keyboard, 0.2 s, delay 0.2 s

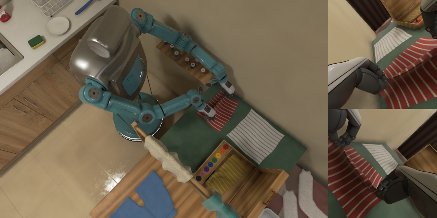R 200 1363 460, 2 100 -1, 84 -2 -54, 0, tips 16 42 123, 21 55 125, 4 56 125. L 322 1363 599, 1 100 0, -83 1 56, 0, tips 15 -44 123, 21 -57 125, 5 -56 124. Base. Camera 2226, -5 94 35, 100 6 0

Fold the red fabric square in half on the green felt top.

-
